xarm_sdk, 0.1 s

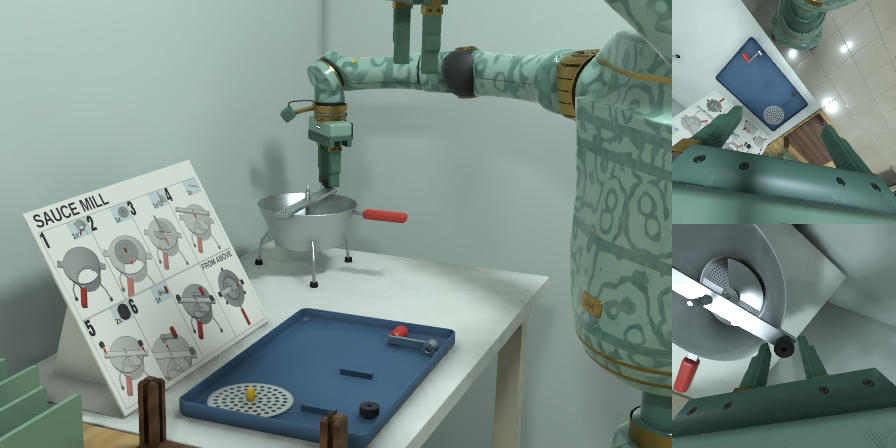R 357 -739 162, 0 0 -100, 19 -98 0, 38. L 410 -35 472, 0 0 -100, 0 100 0, 110. Base. Camera 841 1307 612, -23 -94 -25, -97 23 1
right.set_servo_cartesian([357.1, -738.8, 161.7, 179.8, 0.1, 10.7])
right.set_gripper_position(297)
left.set_servo_cartesian([410.3, -35.0, 471.6, 180.0, 0.0, -180.0])
left.set_gripper_position(850)
base.move(0.0, 0.0, 0.0)

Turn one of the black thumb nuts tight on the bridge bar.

right.set_servo_cartesian([356.8, -738.7, 162.1, 179.8, 0.1, 37.6])
left.set_servo_cartesian([410.2, -35.0, 471.7, 180.0, 0.0, -180.0])
